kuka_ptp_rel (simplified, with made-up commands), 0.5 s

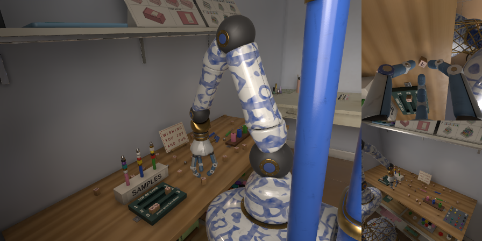R joints -17 12 -32 138 12 33 -167, 351 -67 55, 0 0 -100, -79 61 0, 31, tips 0 -24 146, 20 12 147, -21 11 147. Torso joints 475. Base. Camera -132 547 546, 65 -69 -32, -74 -66 -9

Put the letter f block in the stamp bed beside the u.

PTP_REL {A1 5.28, A2 3.52, A3 5.41, A4 0.61, A5 2.72, A6 -4.07, A7 -2.23}
GRIP(30.9)
